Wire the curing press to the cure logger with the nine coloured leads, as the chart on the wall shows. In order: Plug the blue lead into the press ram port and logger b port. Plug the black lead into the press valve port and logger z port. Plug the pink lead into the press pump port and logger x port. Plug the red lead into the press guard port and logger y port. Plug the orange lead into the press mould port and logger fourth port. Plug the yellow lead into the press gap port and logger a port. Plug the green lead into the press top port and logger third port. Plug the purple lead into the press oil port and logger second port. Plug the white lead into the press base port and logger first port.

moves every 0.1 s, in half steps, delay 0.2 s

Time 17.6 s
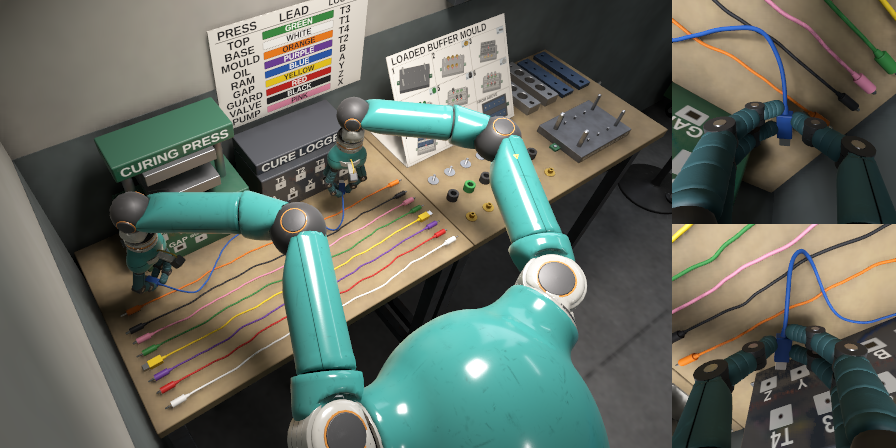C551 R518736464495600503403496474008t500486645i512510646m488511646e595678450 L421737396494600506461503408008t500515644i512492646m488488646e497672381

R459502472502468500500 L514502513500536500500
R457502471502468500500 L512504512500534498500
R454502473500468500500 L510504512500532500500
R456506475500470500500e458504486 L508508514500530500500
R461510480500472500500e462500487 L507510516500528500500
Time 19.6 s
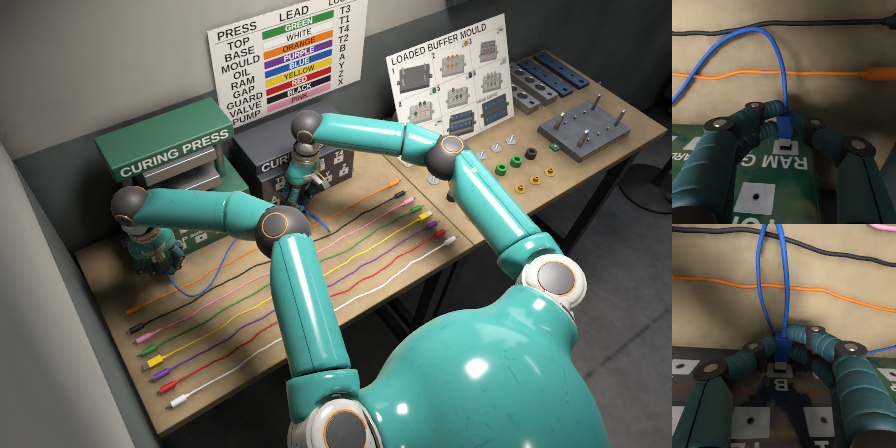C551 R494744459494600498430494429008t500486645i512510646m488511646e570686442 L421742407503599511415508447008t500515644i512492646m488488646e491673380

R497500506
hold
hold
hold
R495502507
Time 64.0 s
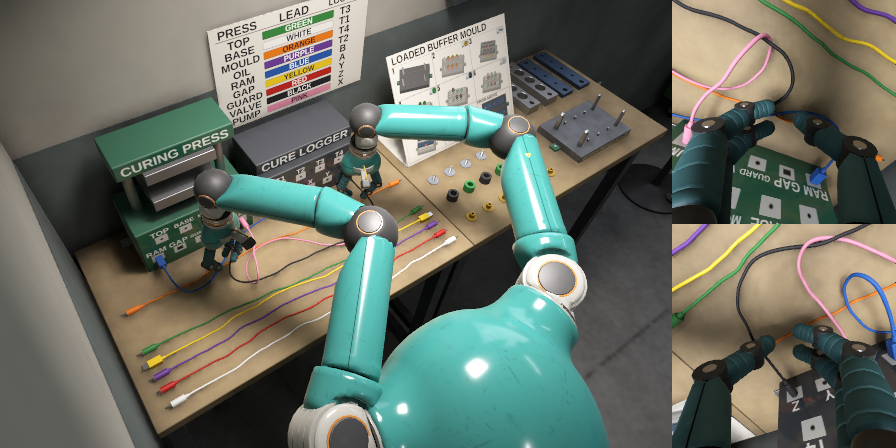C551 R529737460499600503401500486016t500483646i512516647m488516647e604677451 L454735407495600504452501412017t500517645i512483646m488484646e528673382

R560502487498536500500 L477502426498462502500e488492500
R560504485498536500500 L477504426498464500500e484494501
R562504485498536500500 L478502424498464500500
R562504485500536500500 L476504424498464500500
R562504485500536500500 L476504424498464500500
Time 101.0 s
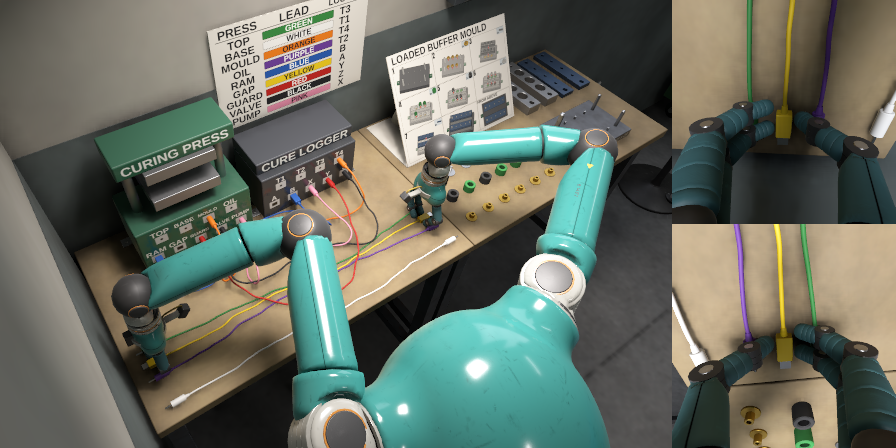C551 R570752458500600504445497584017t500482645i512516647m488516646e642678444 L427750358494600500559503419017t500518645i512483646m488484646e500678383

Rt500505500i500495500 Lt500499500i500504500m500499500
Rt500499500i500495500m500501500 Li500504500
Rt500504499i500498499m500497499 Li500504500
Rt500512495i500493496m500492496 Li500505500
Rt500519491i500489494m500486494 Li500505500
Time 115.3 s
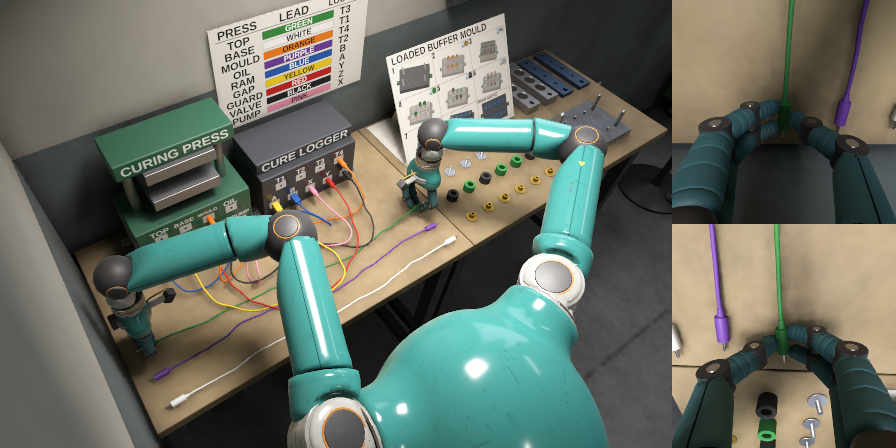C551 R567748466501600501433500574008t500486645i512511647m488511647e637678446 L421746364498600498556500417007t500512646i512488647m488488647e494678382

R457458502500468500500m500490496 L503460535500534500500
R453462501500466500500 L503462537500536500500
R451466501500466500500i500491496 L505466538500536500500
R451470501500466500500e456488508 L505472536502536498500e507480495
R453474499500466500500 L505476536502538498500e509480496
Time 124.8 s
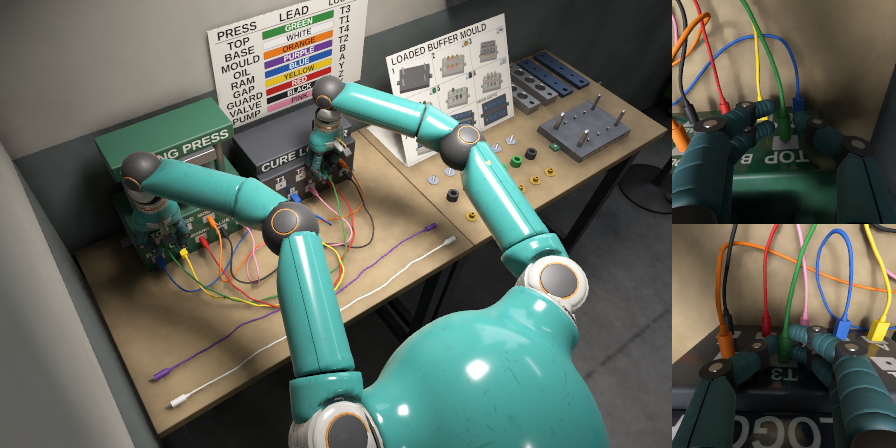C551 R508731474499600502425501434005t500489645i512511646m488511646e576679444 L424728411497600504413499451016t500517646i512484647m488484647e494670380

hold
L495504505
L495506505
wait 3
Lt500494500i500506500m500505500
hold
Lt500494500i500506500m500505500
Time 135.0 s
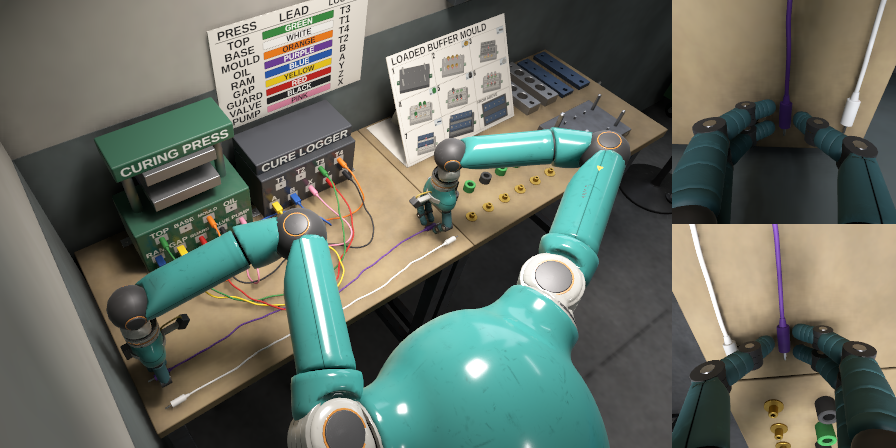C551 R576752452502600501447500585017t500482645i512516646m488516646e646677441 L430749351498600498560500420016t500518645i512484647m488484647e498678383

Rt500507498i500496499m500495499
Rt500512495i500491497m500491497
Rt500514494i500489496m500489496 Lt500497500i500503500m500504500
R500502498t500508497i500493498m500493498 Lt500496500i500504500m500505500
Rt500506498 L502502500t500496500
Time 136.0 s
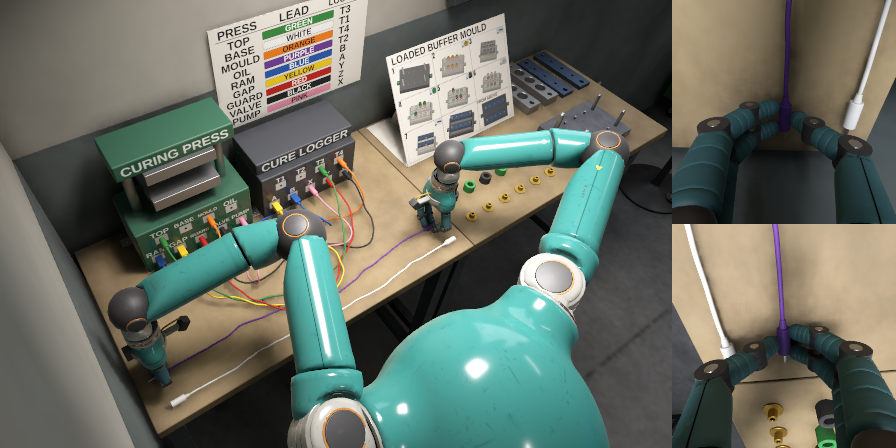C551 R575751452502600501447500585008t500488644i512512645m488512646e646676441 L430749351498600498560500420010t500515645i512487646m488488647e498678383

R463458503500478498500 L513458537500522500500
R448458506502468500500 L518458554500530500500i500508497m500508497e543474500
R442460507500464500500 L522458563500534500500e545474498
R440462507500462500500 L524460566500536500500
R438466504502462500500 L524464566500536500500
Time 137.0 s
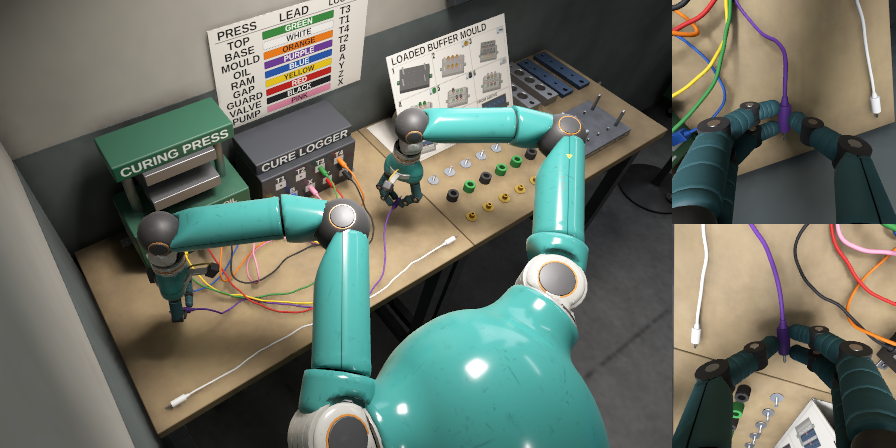C551 R550733455501600503411499546007t500488644i512512645m488512646e625673448 L440730378497600500512500401007t500513645i512488646m488489646e515670382

R438490502500462500500 L528490566500538500500e525496497
R438490502502462500500 L530492567502538500500e523496496
R441490501502462502500 L528490564502536498500
R441490501502462502500 L528488564502536498500
R440490503502464500500 L529490563500538500500
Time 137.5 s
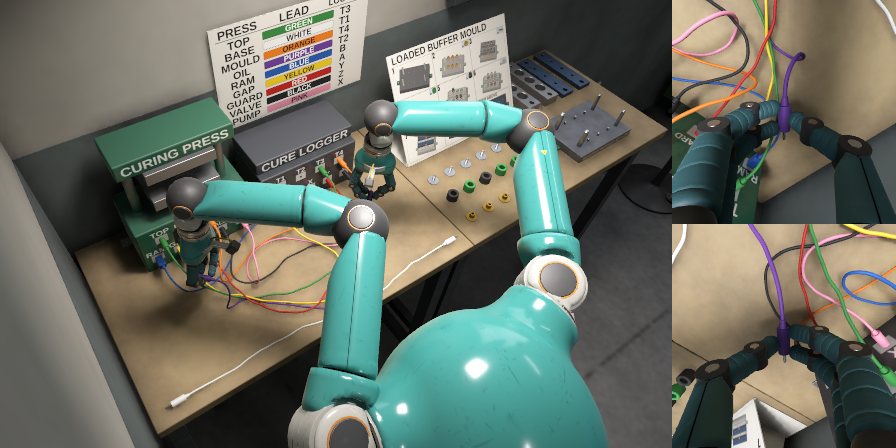C551 R533729455500600505401500512007t500488644i512512645m488512646e609672450 L448727396496600501477500403007t500513645i512488646m488489646e523669381

R438490502500464500500 L529490563500538500500
R438490502500462500500 L528490564502536500500
R438490502502462500500e441496487 L528490566502536500500
R440490503502462500500 L528492564502538500500
R438490502502462502500 L528492564500538500500
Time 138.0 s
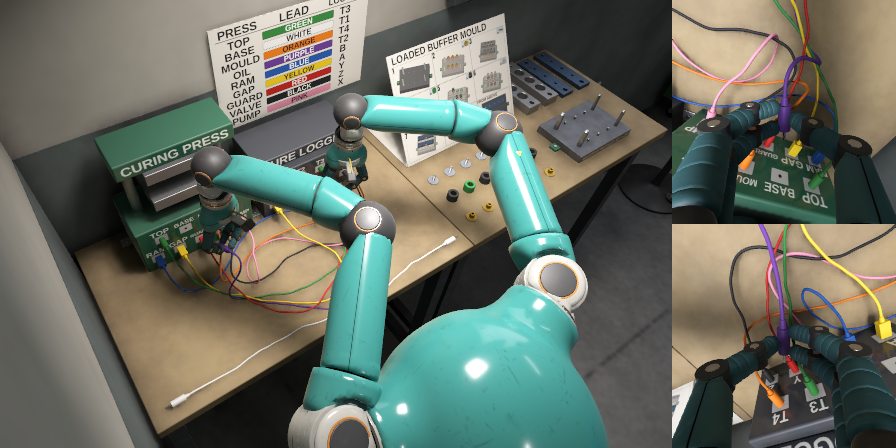C551 R517727456499600505403500477007t500488644i512512645m488512646e594674449 L456724413496600503446500416007t500513645i512488646m488489646e526670381

R440494503502464502500 L527496562500534498500
R449508511502470500500 L514508556502528498500
R458522518502476500500 L501520547502524500500
R472528521500484500500 L491528535502518500500
R482526519500488500500 L489526524502510500500
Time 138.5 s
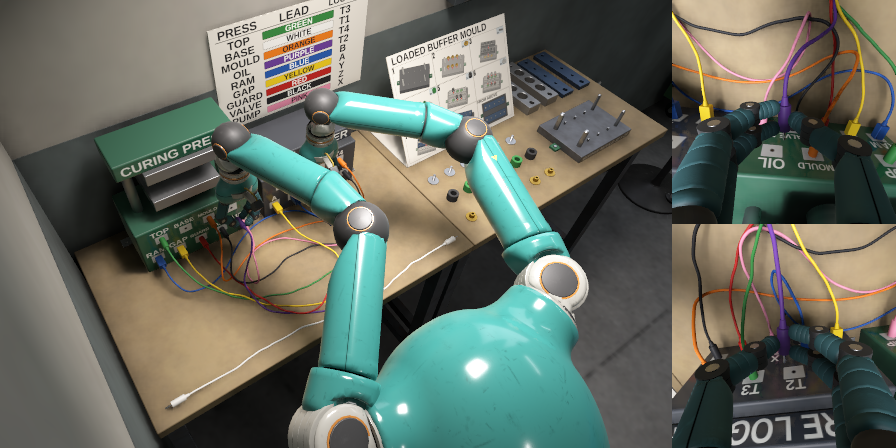C551 R502726458497600505414500448007t500488644i512512645m488512646e578674444 L462724429497600504422500437007t500513645i512488646m488489646e523671382

R492516511 L493516513500504500500
hold
R500500500
L498500498
R500500502t500511495i500492497m500490496 L498500500t500488495i500510496m500510496
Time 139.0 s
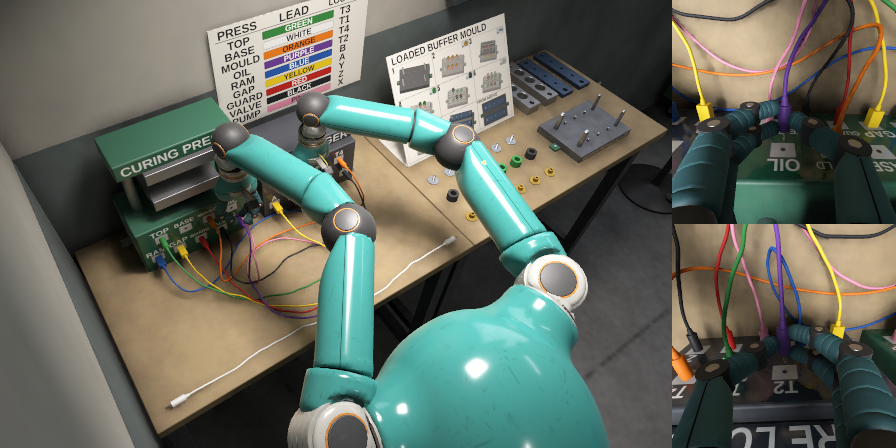C551 R499731462497600505418500442007t500488644i512512645m488512646e573678443 L460728434497600504418500442007t500513645i512488646m488489646e519674383

R497498507498498500500t500516492i500487495m500486494 L495500507502504500500t500483492i500514494m500515494
R493498513494498499500t500517492i500486495 L491498513502506500500t500482491i500515494m500515493e484494499
R491498513m500485494 L490498510500506500500t500482491m500515493
R492500509 L494500509t500481491
R495500505t500517492 L495500505500500500500
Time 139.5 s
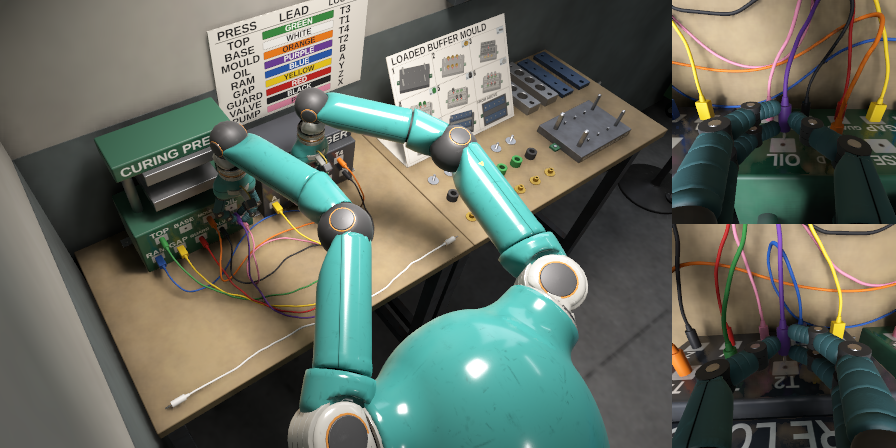C551 R498730463497600502419499442006t500488644i512511645m488511646e571679442 L459728435497600505417500445006t500512645i512489646m488490646e517674383

R497500506i500486494m500485493 L497500506
R497500506 L497500506
R497500506 L497500506
hold
hold
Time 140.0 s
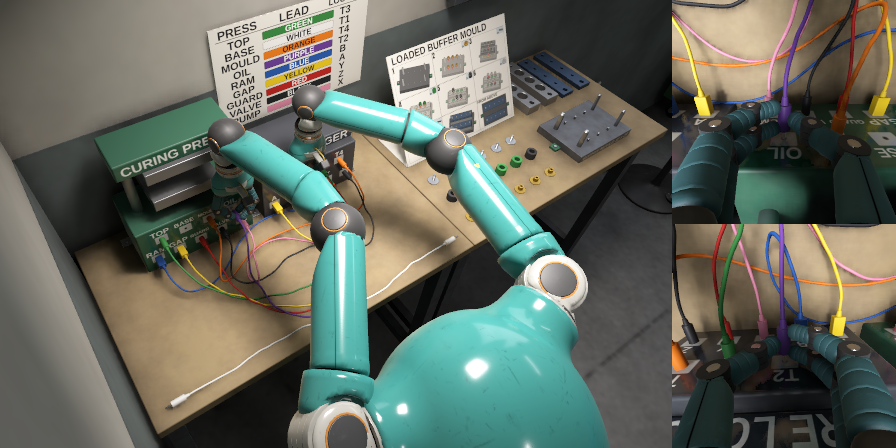C551 R497730465497600502419499442006t500488644i512511646m488511646e569679441 L458728437497600504416500445005t500512645i512489646m488490646e514674383

hold
R497500504 L497500504
R497500506 L495500505
R495502505 L495500505
R495502507 L495500507
R494502509 L495500507
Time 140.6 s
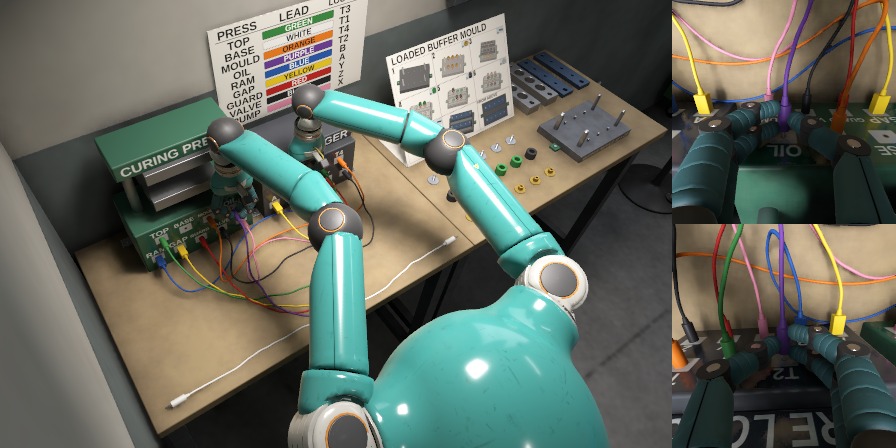C551 R496730465497600502419499442006t500488644i512511646m488511646e568679440 L457728437497600504416500445005t500512645i512489646m488489646e513674383

R494502509 L495502507
hold
hold
R498502502500500500500t500513494i500489495m500489495 L498502502t500486494i500511495m500512495
R500502500t500504499i500496499m500496499 L500502500t500495498i500504498m500504498
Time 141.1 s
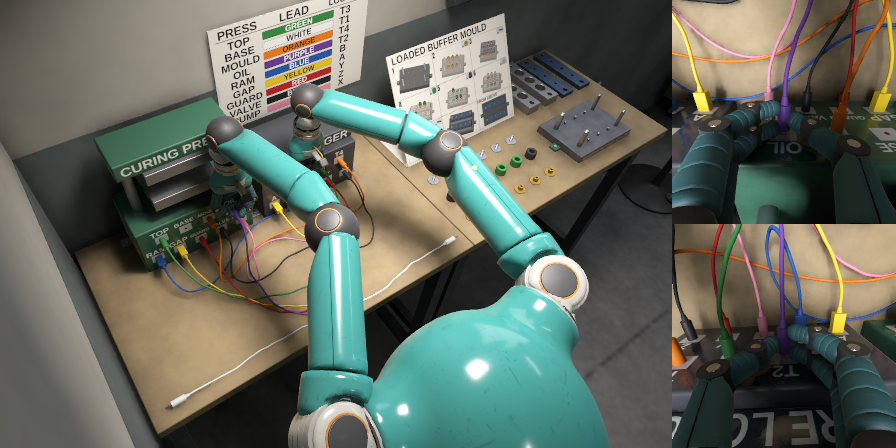C551 R496730466498600502419499441006t500488644i512511646m488511646e567680439 L457728438497600504416500445005t500512645i512489646m488489646e511674383

Rt500499500i500501500m500501500 Lt500501500i500499500m500499500
R500502500t500498500i500502500m500502500 L500502500t500502500i500498500m500498500
R502504498500496500500 L501502496500504500500t500503500i500498500m500498500
R505504495500490500500 L503504493500508500500
R505504493500488500500 L506504491500508500500i500499500m500499500
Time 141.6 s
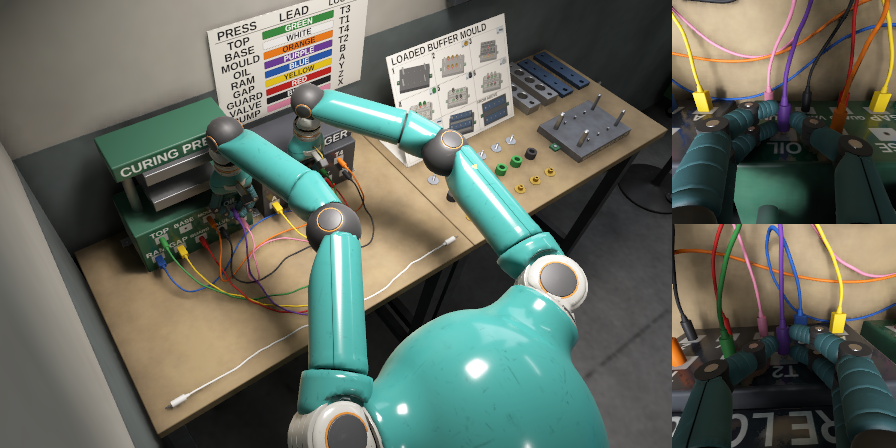C551 R496730466498600502419499441010t500486644i512513646m488513646e567679440 L457728438497600505416500445010t500514645i512487646m488487646e512674383

R506504491500488500500 L508502491500508500500t500500499
R503502494500492500500 L505500495500506500500t500499500
Lt500501500i500499500m500499500
Rt500501499
Lt500501500m500499500
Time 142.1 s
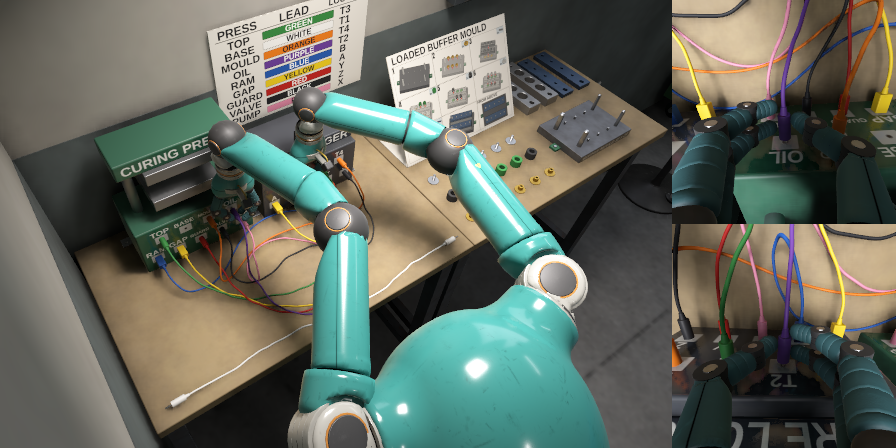C551 R497731464497600502425500434011t500485644i512514646m488513646e570680441 L458728436497600505413500451012t500515645i512486646m488486646e515674383

Rt500497501i500497501m500497501 Lt500497500i500503500m500504500
Li500504500
Ri500496500m500496500 Lm500505500
Ri500495500m500494500 Lt500501500i500504500m500501500
Ri500495500m500499500 Li500504501
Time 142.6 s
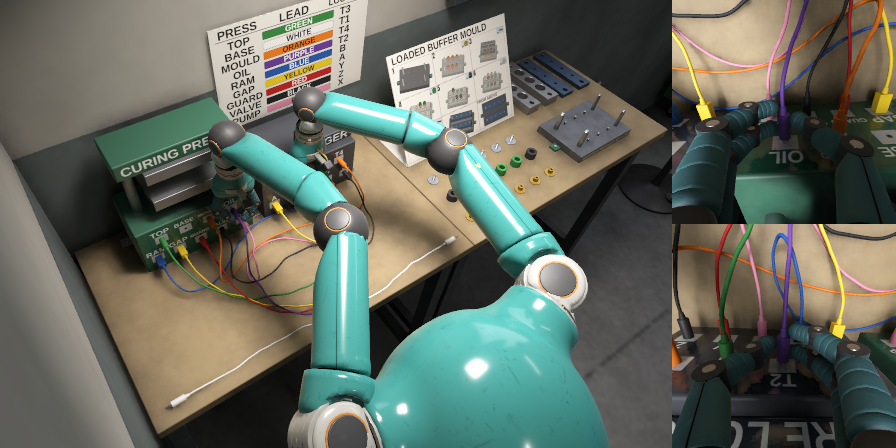C551 R497731464497600502425499434011t500483645i512512647m488512647e569680441 L458728436497600505413500451010t500514645i512487646m488487647e515674383

Ri500498500 Li500504500m500500499
Rt500508497i500494497m500493497 Li500500499m500501499
Rt500516493i500489494m500487494 Lt500491497i500506497m500508497
Rt500516493i500488494m500487494 Lt500483493i500512494m500514495
Rm500487494 Lt500478489i500517492m500518492
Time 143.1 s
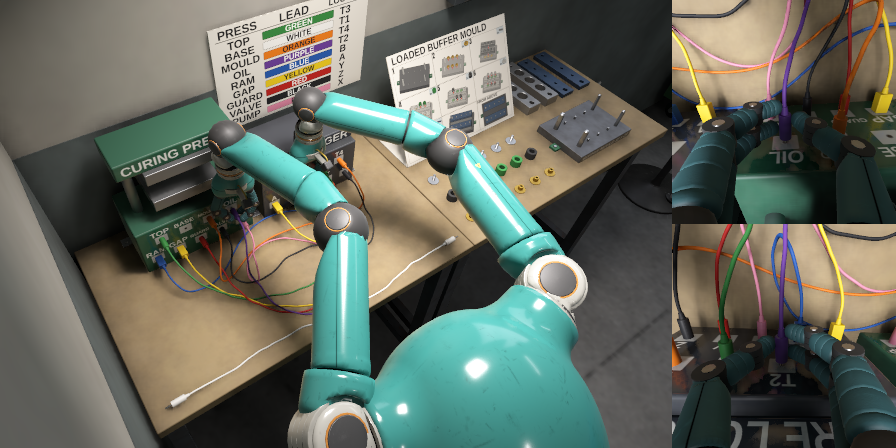C551 R497731464497600502425499434008t500484645i512508647m488510647e569680441 L458728436497600505413500451009t500516645i512490646m488488646e515674383

Rt500515494
Ri500488495m500486494
R500498502t500516493i500488494 L500498502
R499498506 L497498506
R494498509t500517492i500486494m500484493 L494498509
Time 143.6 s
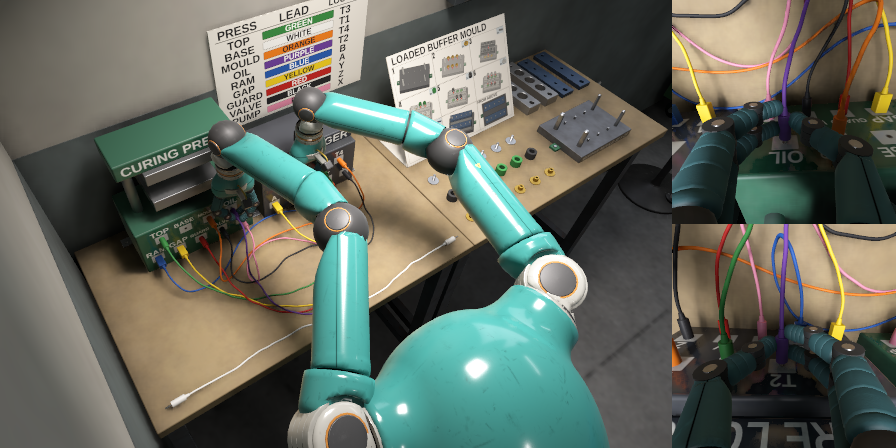C551 R497731464497600502425500434006t500485644i512508646m488509646e569680441 L458728436497600505413500451005t500513644i512491646m488490646e515674383

R491500513t500519491i500485493m500483492 L491500513
R491500517t500520490i500484492m500482491 L489500514
R488500518 L489500516
R488500520t500520490 L488500518
L489502516
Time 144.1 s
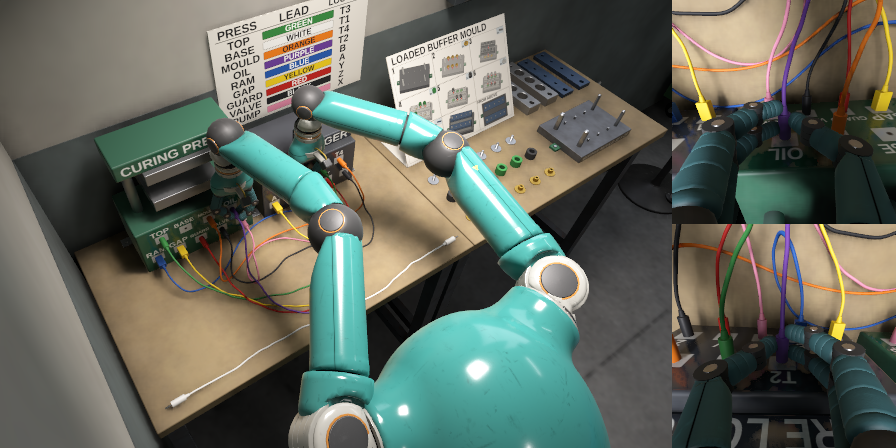C551 R496731465498600502425500434006t500486644i512508646m488509647e567680440 L457728437498600504413500451005t500513644i512491646m488490646e512674383

hold
R493500515
hold
hold
R496500511 L494500509
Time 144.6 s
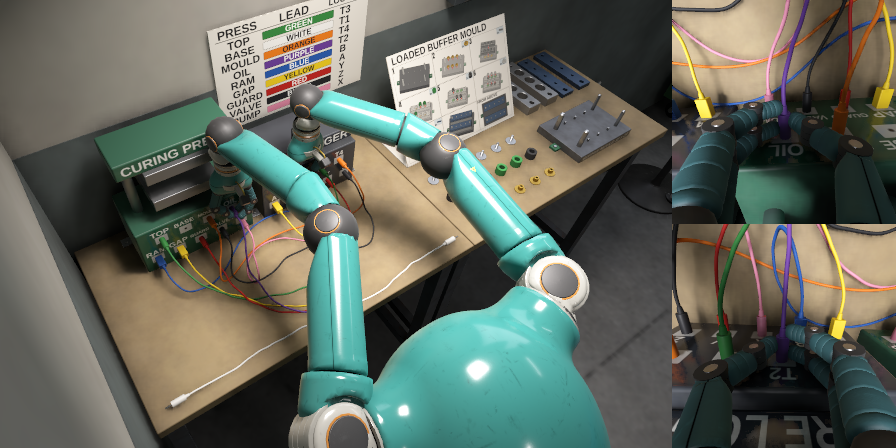C551 R496731466498600501425500434006t500486644i512509646m488509647e566681439 L457728438498600504413500451005t500512644i512491646m488490646e511675383

R498500508e509490504 L495500505
R501500504 L498500502
R502500500 L500500500
R504500501 L500500500
R504500499 L500500498
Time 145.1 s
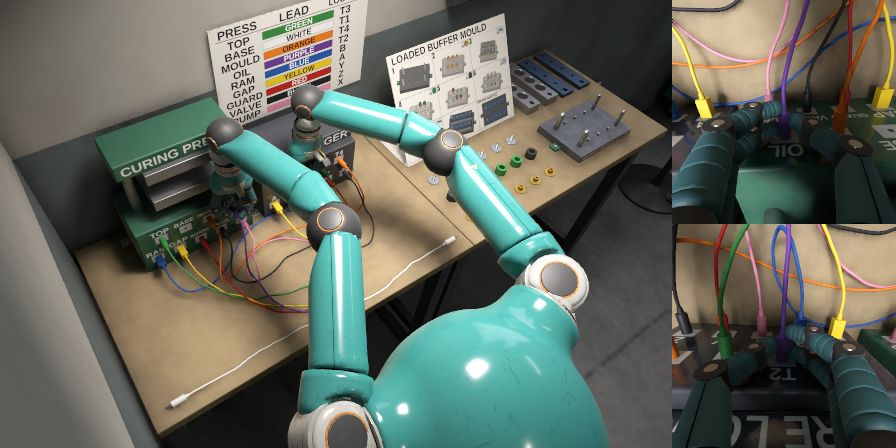C551 R496731466497600502425499434005t500486644i512509646m488509647e567679440 L457728437498600505413500451005t500512644i512491646m488490646e512674383

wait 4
Rt500518492i500485493m500484492 Lt500482491i500514493m500515493
Rt500510496i500494497m500493496 Lt500491496i500506497m500507497
Rt500500501i500504500m500503499 Lt500501501i500496500m500498500
Rt500496502i500507501m500506500 Lt500505502i500493501m500494501
Ri500507500m500506500 Lt500505502i500493501
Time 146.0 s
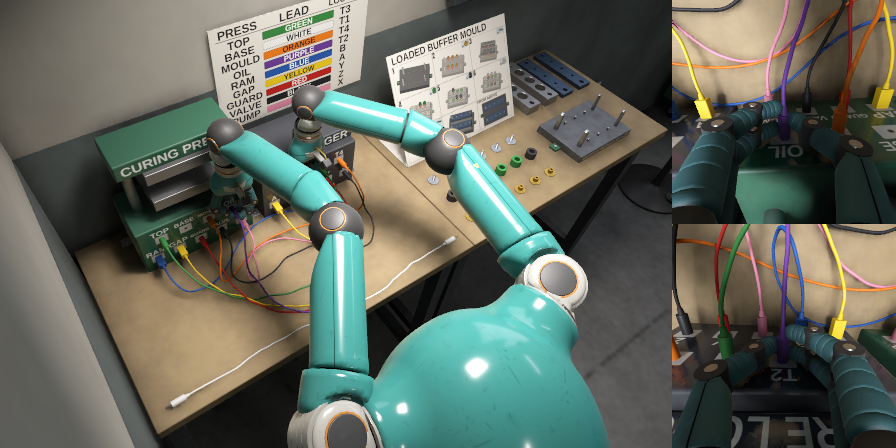C551 R496731466497600502425499434006t500486644i512509646m488511647e568679440 L457728437497600505413500451006t500513644i512490646m488489646e513674383

Rt500496501i500506500m500505500 L502500500t500505501m500495500
R498500500t500498500i500502500m500502500 Lt500502500i500498500m500498500
hold
R500490498t500500499m500499500 L500490498t500499500m500501500
R505472497t500501500 L503472496
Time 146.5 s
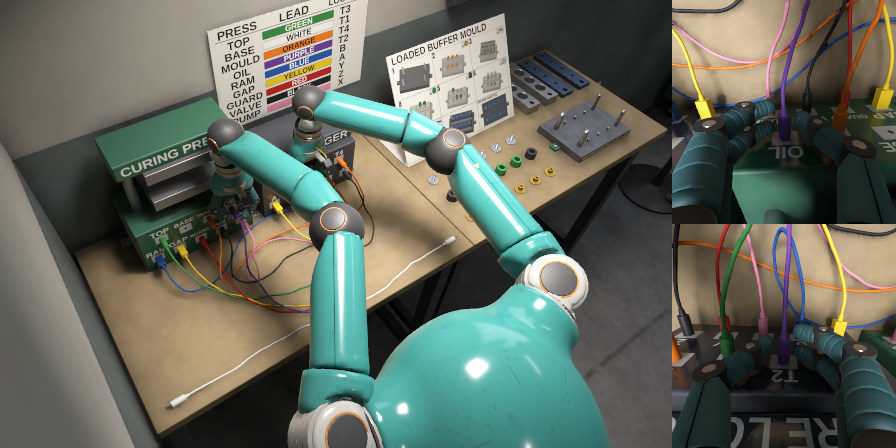C551 R496731465497600502425500434018t500482646i512517646m488517646e568679440 L457728437497600505413500451018t500518646i512483647m488483647e513674383

R516464493500506500500 L501462484500492500500
R531468488500516500500 L499468465500482500500
R546478484500526500500 L496478446500474500500
R558484483500534500500e568480525 L494484436500468500500
R567492482498536498500e569484523 L491492429498464500500
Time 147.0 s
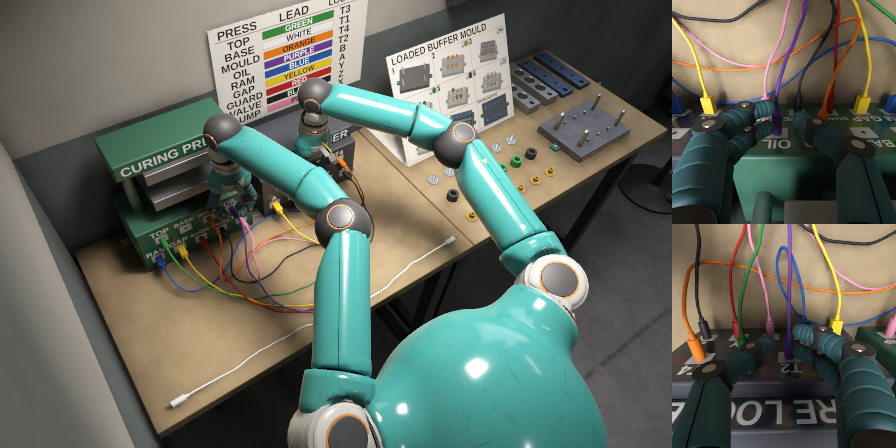C551 R502724463497600503418500443016t500483646i512516647m488516646e576675443 L457721430497600505419501441016t500517646i512484647m488484647e518670382

R571500481498536498500e571490522 L488502422498462500500
R573508481498536500500e578492519 L485506418498462500500e523488494
R574510484498538500500 L485510418498464500500
R574510484498538500500 L485508420498464500500
R572512483498536498500 L485512420498464500500
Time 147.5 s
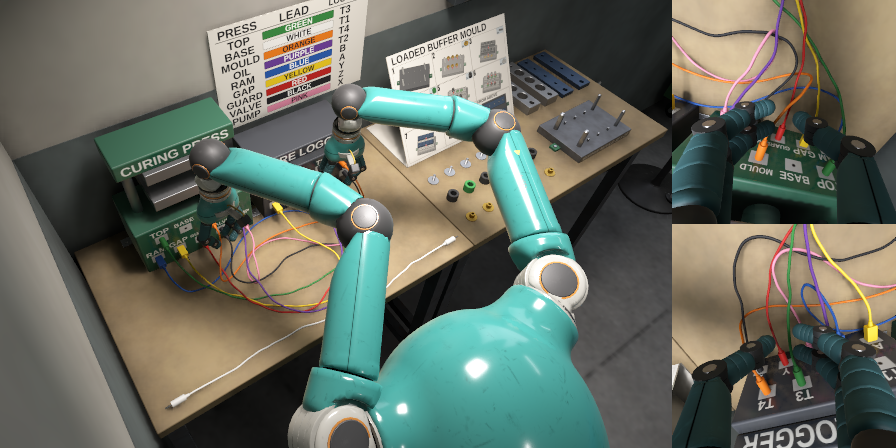C551 R519724458498600503405499470016t500483646i512516647m488516646e592672448 L454721411497600504441501420016t500517646i512484647m488484647e525668381

R572512483500536498500 L485512420498462500500
R572510483500538500500 L485510420498462500500
R570510483498538500500 L486510422498464500500
R570512483498536498500 L486510422498464500500e494494499
R572512485498536498500 L485512420498464500500e488494500
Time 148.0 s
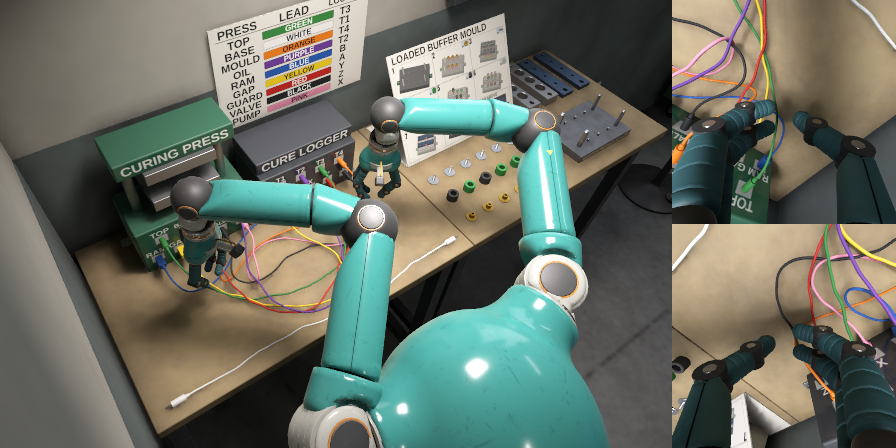C551 R539727453499600503400499504016t500483646i512516647m488516646e612672450 L450724390497600502471501404016t500517646i512484647m488484647e527667380

R572510485500536500500 L485510420498464500500e482494501
R570510483500536500500 L484510422498464500500e477496502
R572512483498536500500 L485510420500462500500e473494501
R572512483498536498500 L485512420500462500500
R572512483498536498500 L485512420498464500500
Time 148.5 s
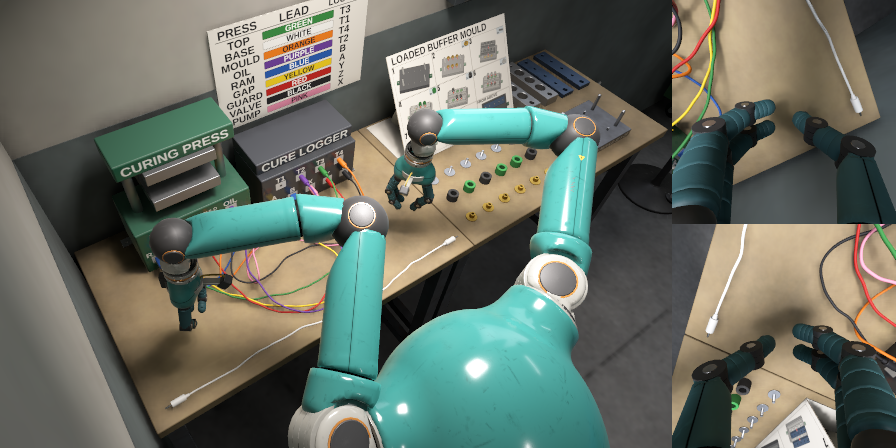C551 R558730449500600503407499537016t500483646i512516647m488516646e631672446 L446727369497600501505501400016t500517646i512484647m488484647e522666380

R568516485498536500500 L486516424498466500500
R562522485500534500500 L488522433498468500500
R553526488500530498500 L491526443498470500500
R545532490500526498500 L493532452498472500500e465510501
R536536493500524500500 L493536460500474502500e469510500
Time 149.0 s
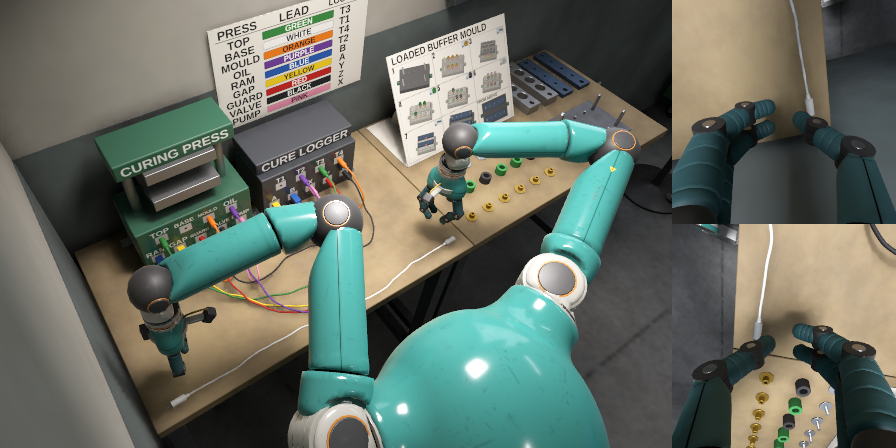C551 R576734444501600502424499565016t500483646i512516647m488516646e648673439 L443732349498600500536501407016t500517646i512484647m488484647e512666381

R532536492498522500500 L494538468500478502500
R528532493498520500500 L495534473500480500500
R523528496500516500500 L496528479498484500500
R513518496500510500500 L499518485500490500500
R506508499 L499508494500496500500
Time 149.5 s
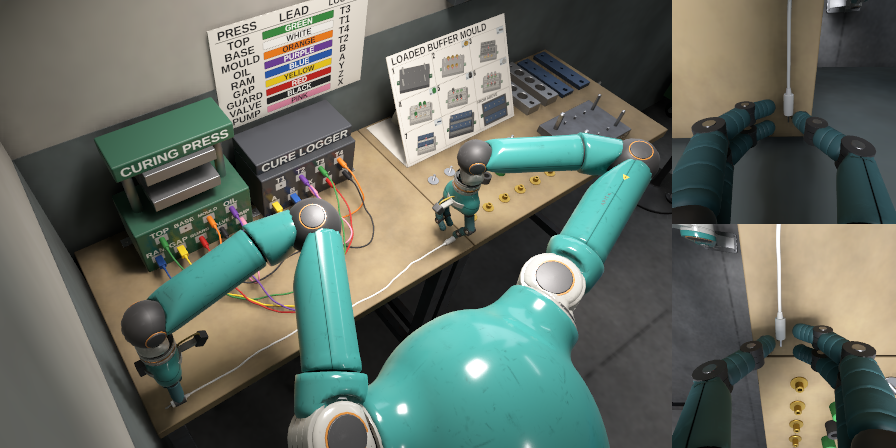C551 R585743442502600501439500579016t500483646i512516647m488516646e657674434 L441741339498600499556500417016t500517646i512484647m488484647e503669381

hold
hold
hold
R498514500 L502514500500498500500
R498526500502500500500 L502528502500496500500
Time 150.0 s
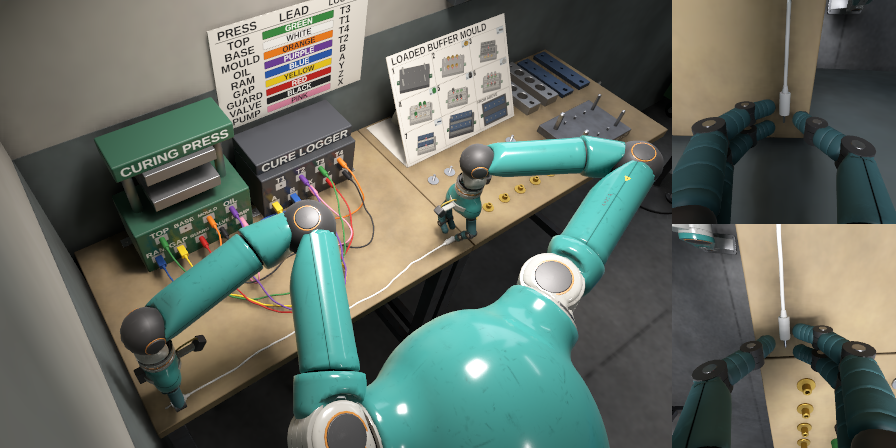C551 R586745442502600501441500581016t500483646i512516647m488516646e659675433 L441743338498600499558500419016t500517646i512484647m488484647e501671382

R498530500 L502532502
R500526500 L500526502
R500522500 L500522500
R500518500 L500518500
L500512500
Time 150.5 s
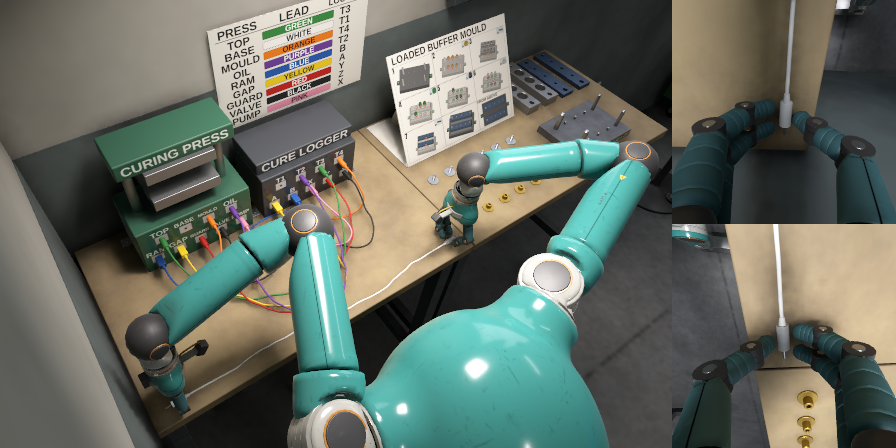C551 R586751442502600502441500581016t500483646i512516647m488516646e658676434 L441749338498600499560500420016t500517646i512484647m488484647e501675383

R500506500
hold
hold
R500504500t500505500i500495500m500495500 Lt500494500i500504501m500505500
R500502500 L500502500
Rt500505500 Lm500505500
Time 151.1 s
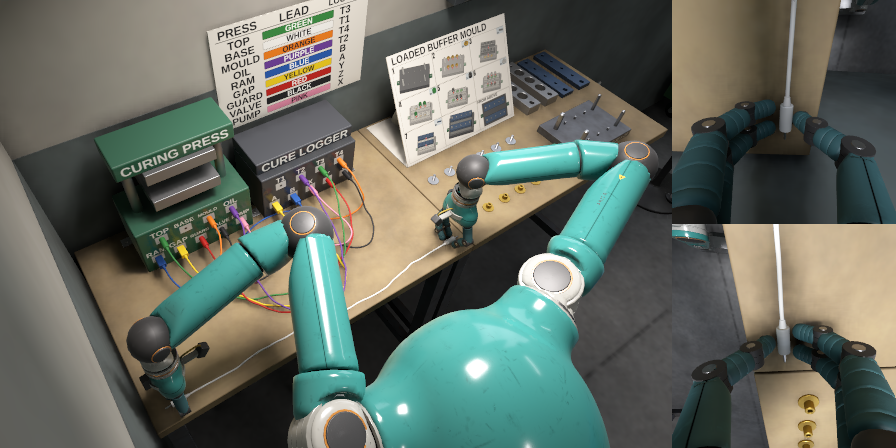C551 R586752442501600502441500581016t500483645i512516646m488516646e657676434 L441751338498600499560500420016t500517646i512484646m488484647e500676383

R500498502t500505500i500495500m500495500 L502500500t500496500i500506500m500502500
R498484502t500503499i500498499m500498499 L502486500t500499499i500503499m500500499
R494468501500498500500t500507497i500495498m500495498 L499470504498502500500t500494497i500504498m500505498e509476496
R475460501500488500500t500511494i500492496m500492496 L499458518500510500500t500489495i500506497m500508497
R455460503500480500500t500512494i500491496m500491496 L497456536500520500500t500486494i500508496m500511496
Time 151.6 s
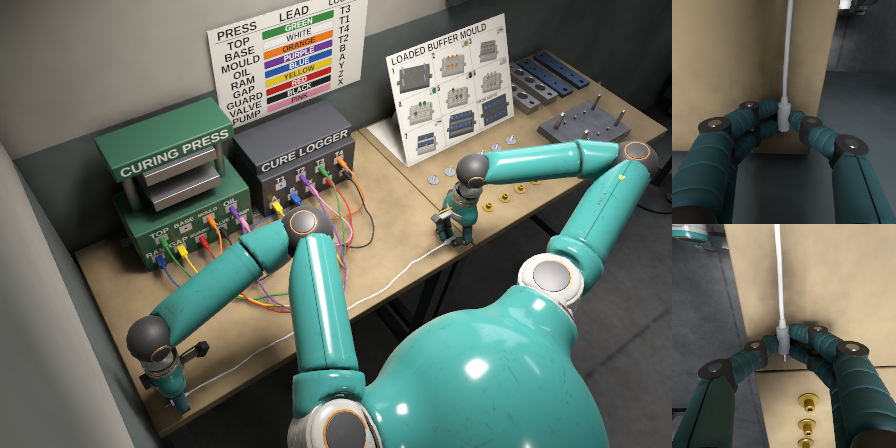C551 R586751442502600501441500581009t500486646i512512647m488512647e657676434 L441749339498600499560500420009t500513647i512487647m488487647e501676383

R435460508500472500500t500512495e438488535 L496458550500530500500i500509496
R423460510500466500500i500491497m500491497 L497458560500536500500
R419460509500464500500 L498462565500538500500i500509497
R419462507500464500500 L496466564500536500500
R417468507500462500500 L498468565502536500500
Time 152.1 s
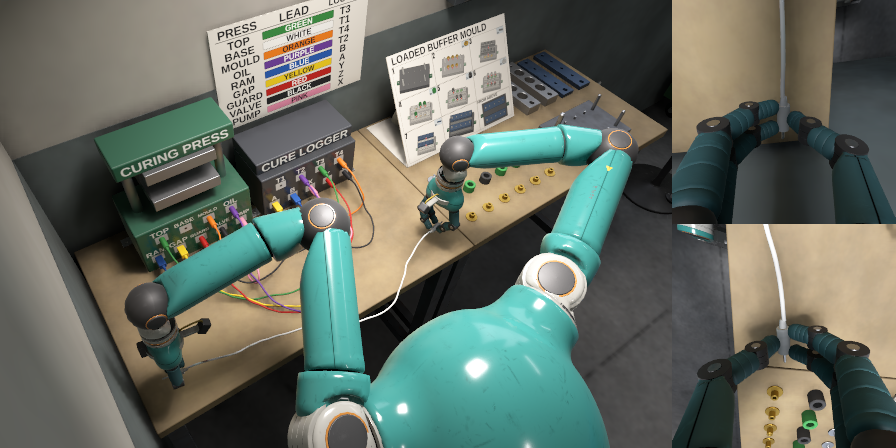C551 R573740443501600502426500568007t500488645i512512646m488511646e646673441 L440738349498600499542500409006t500511645i512487646m488488646e508669382

R418474505500462500500 L498474565502538500500
R418480505500464500500 L500480565500538500500e517486495
R418484505502464502500 L498482563500536500500e515490497
R418486505502464502500 L498486563502536500500e511494498
R420488505500464500500 L500490561502538500500
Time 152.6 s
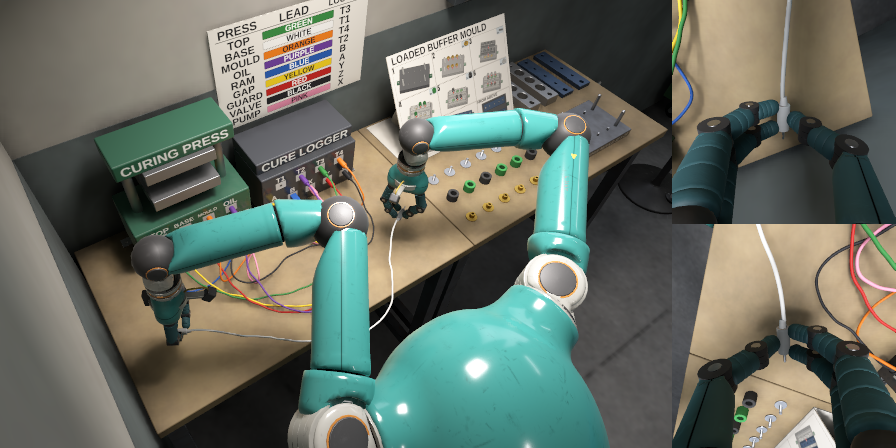C551 R551732445501600502408501539007t500488645i512512647m488512647e624672448 L440730366497600500508500400007t500511645i512487647m488488646e515667381

R420490505500464500500 L500490561502538498500
R420490505500464502500e423500497 L500490561500536498500
R420490503502464502500e426494492 L500490561500536500500
R422490503502464500500 L500490561502538500500
R420490505500462500500 L500488561502538500500
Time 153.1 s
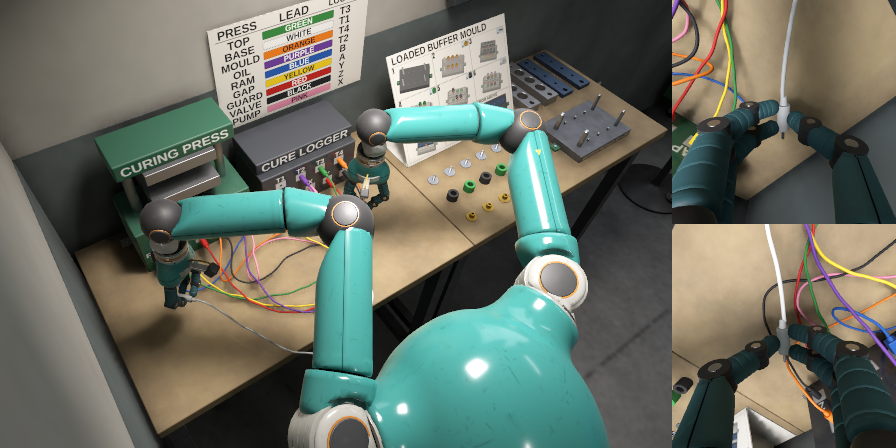C551 R527729447500600502400500503007t500488645i512512647m488511647e599672449 L440727384497600501471500404007t500511645i512487647m488488646e517666381

R420490505500464502500 L499490561502536500500
R420490503500464502500 L498490563502536500500
R420490503502464502500 L500490563502538500500
R420492503502464500500 L500492561500536500500
R424494506502464500500 L499496561500534500500e478496498
